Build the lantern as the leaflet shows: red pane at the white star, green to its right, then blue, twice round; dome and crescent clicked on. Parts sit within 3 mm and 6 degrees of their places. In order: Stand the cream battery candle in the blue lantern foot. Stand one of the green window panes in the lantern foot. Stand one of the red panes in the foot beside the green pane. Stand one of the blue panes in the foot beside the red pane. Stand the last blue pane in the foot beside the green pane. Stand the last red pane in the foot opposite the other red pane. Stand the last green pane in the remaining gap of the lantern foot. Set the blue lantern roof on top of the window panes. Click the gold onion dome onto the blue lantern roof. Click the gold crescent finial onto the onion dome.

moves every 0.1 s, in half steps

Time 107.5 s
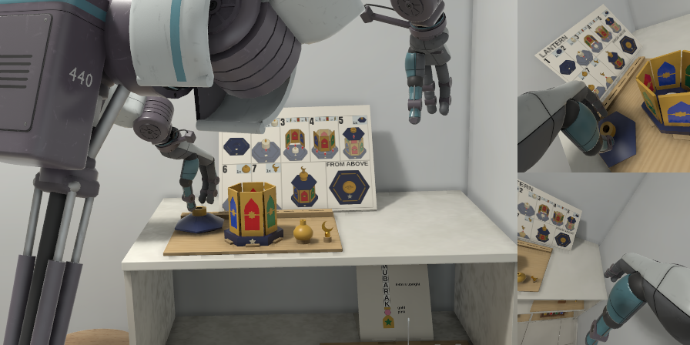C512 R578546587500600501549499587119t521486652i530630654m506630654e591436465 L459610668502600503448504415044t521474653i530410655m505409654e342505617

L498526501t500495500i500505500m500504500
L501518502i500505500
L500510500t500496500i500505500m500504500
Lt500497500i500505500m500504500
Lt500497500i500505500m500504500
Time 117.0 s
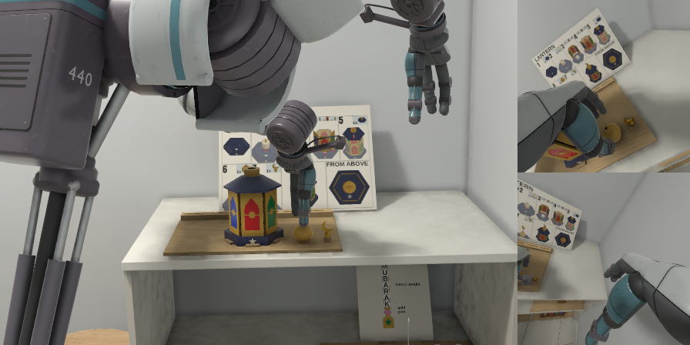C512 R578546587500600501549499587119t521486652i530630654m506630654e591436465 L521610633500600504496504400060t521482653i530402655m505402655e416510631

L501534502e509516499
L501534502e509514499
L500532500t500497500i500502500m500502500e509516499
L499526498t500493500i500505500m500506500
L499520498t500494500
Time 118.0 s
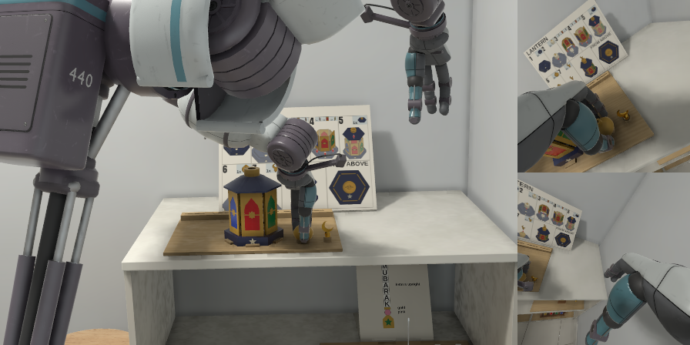C512 R578546587500600501549499587119t521486652i530630654m506630654e591436465 L521619633500600503496503400041t521475653i530412655m505414655e418515630

Li500505500m500506500
Li500505500m500506500
Lt500496499i500501499m500501499
Lt501489499i500504499m500502499
Lt501483497i499507498m501503498
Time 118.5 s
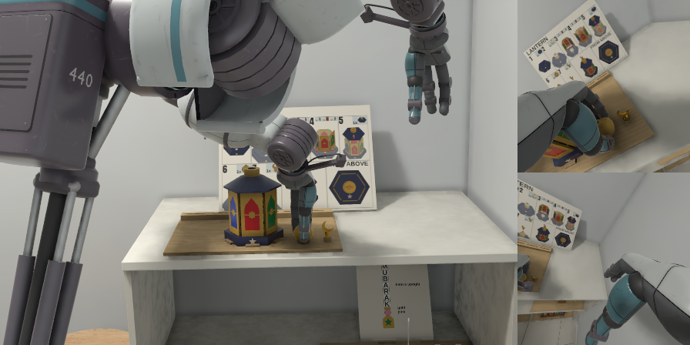C512 R578546587500600501549499587119t521486652i530630654m506630654e591436465 L521619633500600503496503400038t522475653i530415654m505417655e418515630

L500496500t501483497i499509498m501505498
L500480500t501484497i499511498m501507498
L500458500
L500434500m500507498e490460503
L500420500e490448503
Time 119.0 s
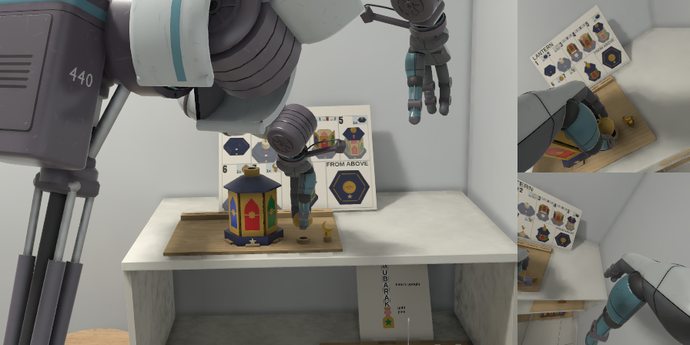C512 R578546587500600501549499587119t521486652i530630654m506630654e591436465 L521609633500600504496504400037t522474653i530416655m506418655e417511631

L502402499e487440502
L500394500498498501500e484440502
L498386501t500485497i500509497e478436501
L495388504498500501500t500484497i500510497e477436499
L475398510e462442498
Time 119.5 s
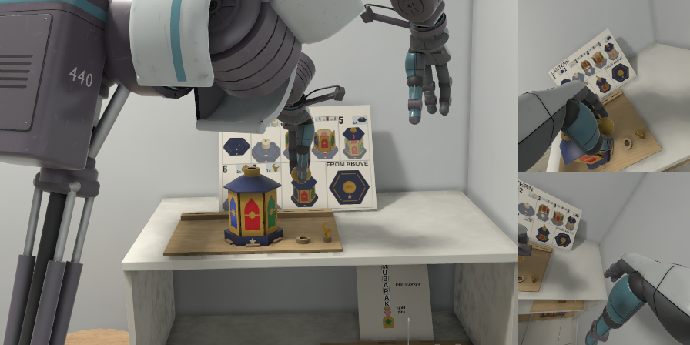C512 R578546587500600501549499587119t521486652i530630654m506630654e591436465 L520582634500600503497503400037t521474653i530416654m505418655e412495631

L451414521e437450499
L421446530e408468500
L404478535498500501500e396490499
L405498537t501485497i500509498e399502497
L420502533t501484497i500510498e418500493
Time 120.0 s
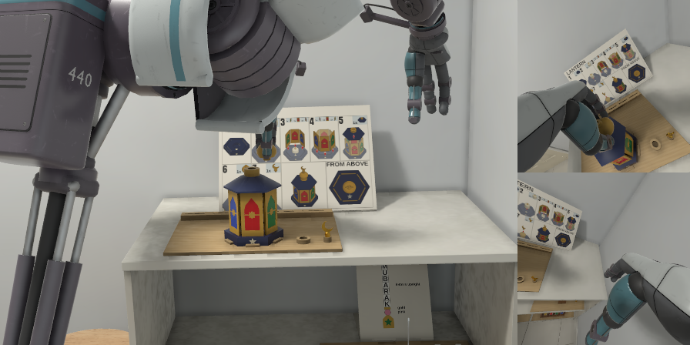C512 R578546587500600501549499587119t521486652i530630654m506630654e591436465 L502572641500600503497503400037t521474653i530416654m505418655e390489630

L445514523
L465520513
L484516505
L495506504t500488498i499507498m500505498
hold
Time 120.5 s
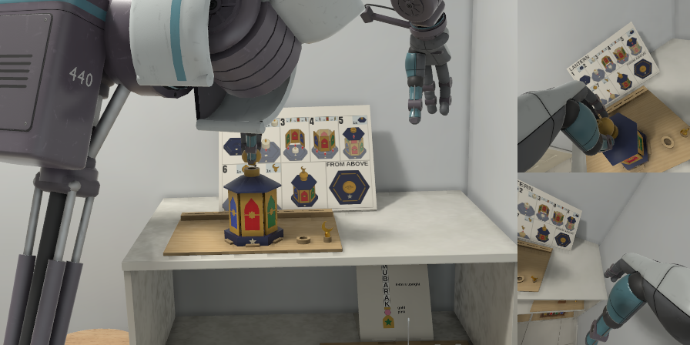C512 R578546587500600501549499587119t521486652i530630654m506630654e591436465 L493575644499600503497503400037t521474653i530416654m505418655e381490629

hold
L500502500
L498504501
L500506503
L501506504
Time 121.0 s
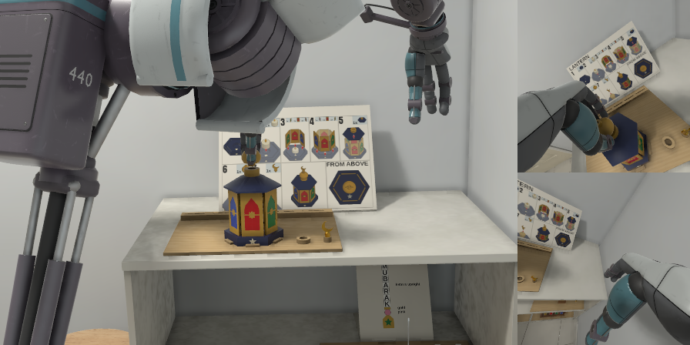C512 R578546587500600501549499587119t521486652i530630654m506630654e591436465 L493576644499600503497503400037t521474653i530416654m505418655e381491629

L501506504
L498506501
L498508501
L499510498
L500510500
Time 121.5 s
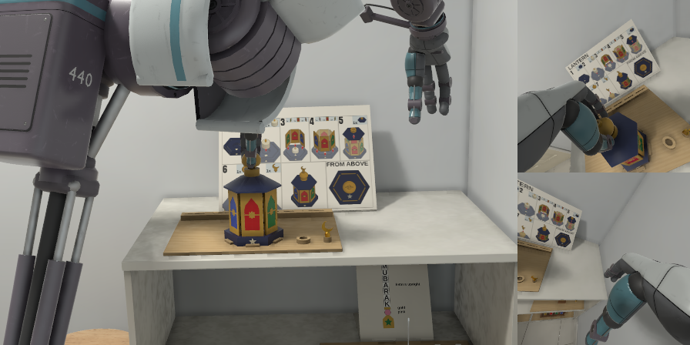C512 R578546587500600501549499587119t521486652i530630654m506630654e591436465 L493578645499600503497503400037t521474653i530416654m505418655e381492629

L500510500
L500508500
L500506500
hold
hold
Lt501480496i500513497m501508498
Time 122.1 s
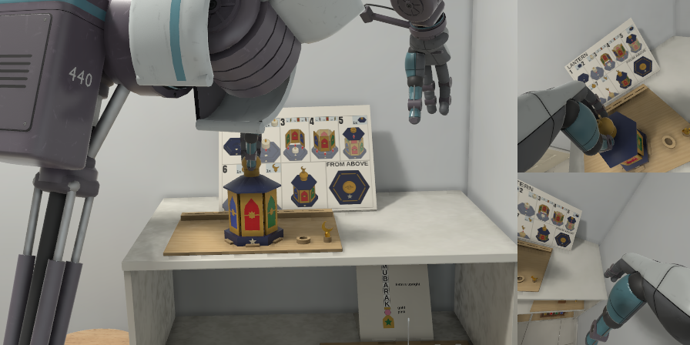C512 R578546587500600501549499587119t521486652i530630654m506630654e591436465 L493579645499600503497503400037t521474653i530416654m505418655e381493630

L497502500t502468491i500520494m501512496
L497506500t503462488i500524492m501514495
L497512500t504457486i499526491m501515494e503500500
L500516500t504456485i499527491m501516494
L500522500
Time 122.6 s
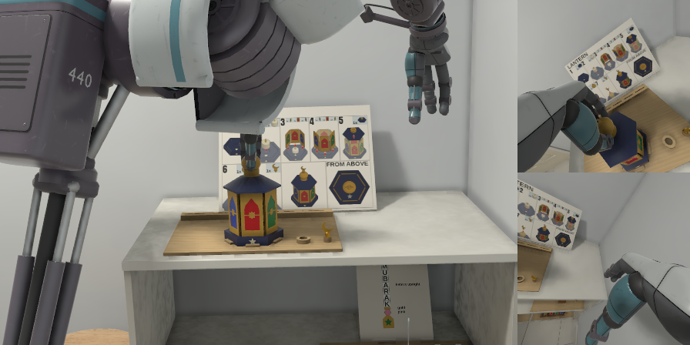C512 R578546586500600501549499587119t521486652i530630654m506630654e591436465 L493580644500600503497503400035t521473653i531417654m505418654e381492630

L500526503
L500530503
L498530501
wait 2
L498520501
L498514501
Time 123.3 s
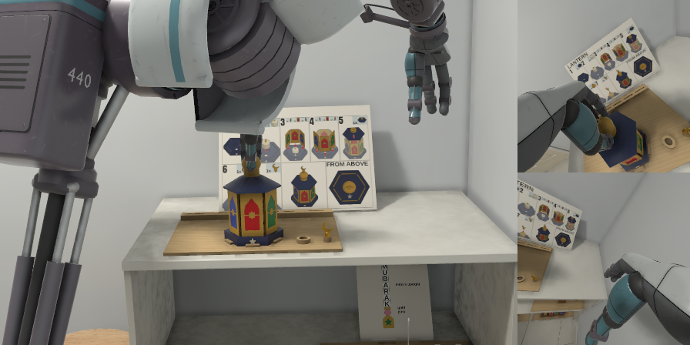C512 R578546586500600501549499587119t521486652i530630654m506630654e591436465 L493580644500600503497503400035t521472653i532417654m505418654e381493630

L500506503
L498502501t503466490i498521494m501512496
L498502501t501488498i499507499m500504499
Lt500500499i500499500m500500499
L500502500t500501500m500499500
